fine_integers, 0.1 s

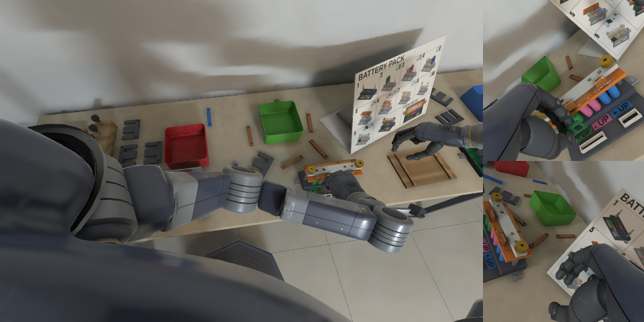R 590 -325 992, -9 16 -98, 38 92 11, 32, tips 15 23 124, 24 70 125, 6 70 125, -10 40 66, -22 40 59. L 403 -159 955, 15 8 -99, -88 -44 -17, 1, tips 15 -38 124, 24 -54 125, 7 -54 125, -10 -42 56, -22 -42 51. Base. Head 22 62. Camera 94 20 1560, 43 18 -88, 37 -93 0
58968,-32455,99165,-5790,-29636,-2065,3190,1466,2333,12430,2390,7013,12544,610,7034,12504,-958,3987,6581,-2168,3954,5930,40333,-15859,95525,-25507,15715,-1273,112,1533,-3770,12407,2360,-5415,12500,726,-5350,12538,-1001,-4244,5605,-2175,-4155,5079,0,0,0,3797,10823

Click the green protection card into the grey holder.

58990,-32413,99171,-5791,-29637,-2051,3208,1467,2294,12383,2388,7018,12542,607,7026,12505,-959,3979,6579,-2158,3955,5937,40567,-15899,92015,-25771,14972,-1332,0,1671,-5152,11923,2235,-4786,12271,609,-4576,12152,-1013,-4265,5580,-2123,-4113,5163,8,-10,0,3810,10821
